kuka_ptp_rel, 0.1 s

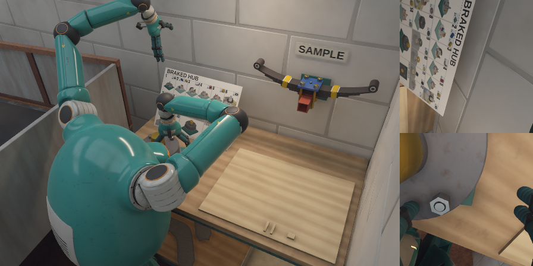R joints 104 20 -79 104 -86 85 -36, 302 91 118, 2 -2 -100, 78 -63 3, 108, tips 0 -62 146, 12 63 147, -12 63 147. L joints 149 80 -118 88 -72 79 57, 517 355 439, 48 10 -87, 76 44 47, 126, tips 0 86 138, 12 -85 140, -12 -86 139. Torso joints 485. Base. Camera -316 -777 1010, 53 60 -61, 73 -68 -4

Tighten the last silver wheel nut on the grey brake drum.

R: PTP_REL {A1 -0.29, A2 0.66, A3 0.05, A4 0.34, A5 -0.08, A6 -0.18, A7 -0.36}
R: GRIP(110.2)
